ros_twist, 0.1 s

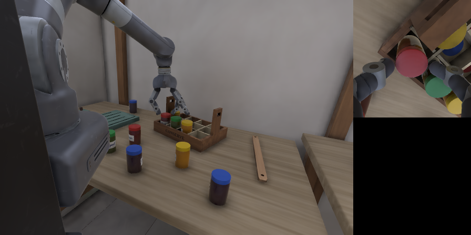R 591 -236 112, -1 -7 -100, -6 -100 7, 50, tips 0 -38 176, 30 99 175, 0 36 178, -30 104 173. Base. Camera -227 -222 364, 94 -8 -33, -7 -100 5

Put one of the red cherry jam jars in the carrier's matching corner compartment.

twist: {linear: {x: -0.055, y: 0.056, z: 0.178}, angular: {x: 0.02, y: 0.10, z: -0.17}}
gripper: {position: 0.065}
thumb: {thumb_x: 0.000, thumb_y: 0.000, thumb_z: 0.000}
index: {index_x: 0.000, index_y: 0.070, index_z: -0.040}
middle: {middle_x: 0.000, middle_y: 0.000, middle_z: 0.000}
ring: {ring_x: 0.000, ring_y: 0.010, ring_z: -0.009}
cmd_vel: {linear: {x: 0.000, y: 0.000}, angular: {z: 0.00}}
